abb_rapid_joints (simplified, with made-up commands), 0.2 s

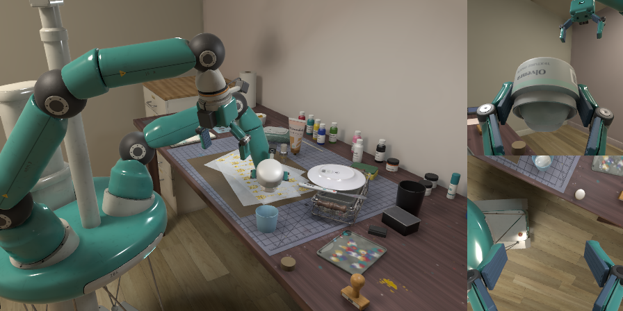R joints -42 42 54 -4 88 -47, 458 121 1111, 0 25 -97, 100 0 0, 95. L joints 50 50 98 75 113 23, 454 337 958, 42 -76 50, -88 -47 3, 74. Torso joints 478. Camera 910 -496 1443, -52 75 -41, 82 57 -1
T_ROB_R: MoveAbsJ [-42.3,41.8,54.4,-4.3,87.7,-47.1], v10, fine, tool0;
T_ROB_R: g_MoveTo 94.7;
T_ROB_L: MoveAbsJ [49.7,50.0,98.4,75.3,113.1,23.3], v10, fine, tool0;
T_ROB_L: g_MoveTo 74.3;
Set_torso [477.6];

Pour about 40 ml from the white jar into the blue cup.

T_ROB_R: MoveAbsJ [-42.3,41.8,54.5,-4.3,87.7,-47.1], v10, fine, tool0;
T_ROB_L: MoveAbsJ [49.2,50.8,96.2,72.2,114.9,16.0], v80, fine, tool0;
T_ROB_L: g_MoveTo 64.7;
